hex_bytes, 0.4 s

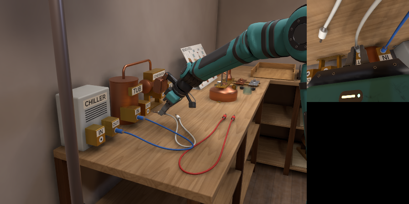R 39 390 1122, -53 80 28, -47 0 -88, 14. Camera 443, 0 29 96, 100 1 0

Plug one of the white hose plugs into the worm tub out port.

7288088B98037E77DAFF3
